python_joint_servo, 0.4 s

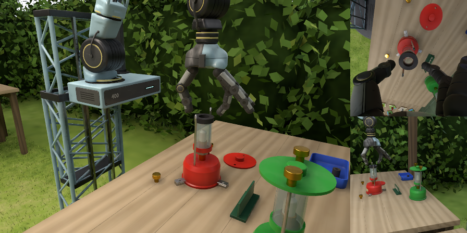R joints -12 16 -24 123 10 42 -35, 565 -74 236, 0 1 -100, 96 29 0, 69, tips 0 -47 176, 30 125 157, 0 45 178, -30 124 157. Torso joints 569. Camera 876 -686 426, -53 79 -31, 83 56 0
arm.servo_j([-0.213, 0.287, -0.412, 2.150, 0.181, 0.736, -0.610])
arm.gripper.move(0.069)
arm.move_thumb(0.000, -0.047, 0.176)
arm.move_index(0.030, 0.125, 0.157)
arm.move_middle(0.000, 0.045, 0.178)
arm.move_ring(-0.030, 0.124, 0.157)
torso.move(0.569)

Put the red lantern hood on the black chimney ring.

arm.servo_j([-0.221, 0.260, -0.418, 2.135, 0.160, 0.777, -0.589])
arm.move_thumb(0.000, -0.048, 0.176)
